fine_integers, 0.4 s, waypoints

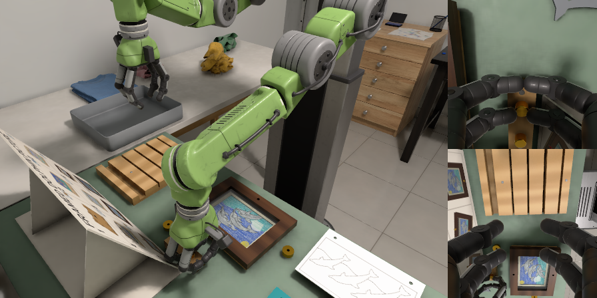R 478 -145 261, -1 0 -100, -100 1 1, 38, tips 18 -27 146, 18 27 146, -18 27 146, -18 -27 147. L 601 156 30, 0 0 -100, 100 0 0, 0, tips 19 8 131, 18 -6 131, -18 -13 131, -18 12 131. Base. Camera 866 480 610, -60 -56 -58, -68 73 0
47834,-14506,26081,22136,-22252,-102,3771,1827,-2685,14615,1842,2686,14613,-1842,2712,14633,-1842,-2656,14652,60064,15646,2962,22199,22199,7,0,1872,803,13089,1842,-644,13082,-1842,-1275,13061,-1842,1249,13062,0,0,0

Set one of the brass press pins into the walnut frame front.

47821,-14496,26087,22121,-22207,-104,3748,1826,-2693,14613,1842,2671,14606,-1842,2680,14626,-1842,-2688,14660,60053,15706,3425,22226,22084,1,0,1874,697,12937,1842,-325,12839,-1842,-886,12854,-1842,944,12856,0,-18,0
